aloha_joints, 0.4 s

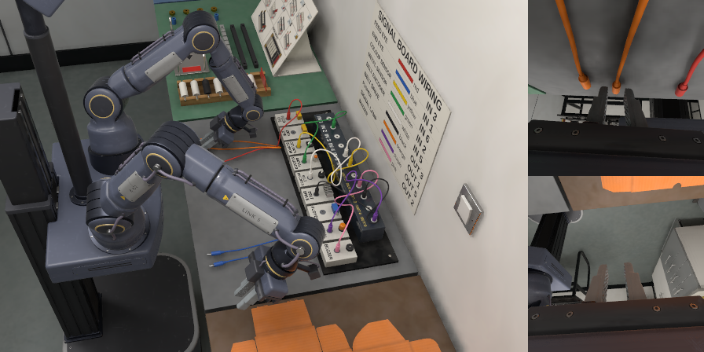R joints 6 28 -36 75 -20 97 -35, 328 -496 250, -57 0 -82, 1 -100 0, 22. L joints -11 58 -21 96 -8 72 -2, 331 222 24, -70 10 -70, -15 -99 0, 22. Torso joints 522. Base. Camera 213 -1123 1328, 16 66 -73, 98 -21 3
[-0.197, 1.016, -0.370, 1.678, -0.140, 1.264, -0.039, 0.20, 0.110, 0.491, -0.622, 1.310, -0.351, 1.696, -0.605, 0.20, 0.522, 0.000, 0.000, 0.000]

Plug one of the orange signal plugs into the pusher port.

[-0.190, 1.034, -0.368, 1.679, -0.142, 1.241, -0.038, 0.20, 0.110, 0.491, -0.622, 1.310, -0.351, 1.696, -0.605, 0.20, 0.522, 0.000, 0.000, 0.000]
